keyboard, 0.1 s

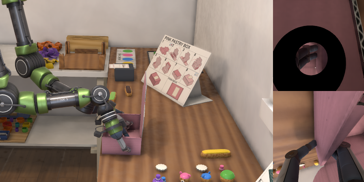R -9 796 1471, 45 85 27, -13 -23 96, 4, tips 0 -11 144, 12 10 146, -12 9 145. L -8 799 1689, 80 59 9, -7 -5 100, 6, tips 0 14 144, 12 -9 143, -12 -9 144. Base. Camera 1690, 1 36 93, 100 -3 0

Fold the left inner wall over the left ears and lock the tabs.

R> x4 L> x6
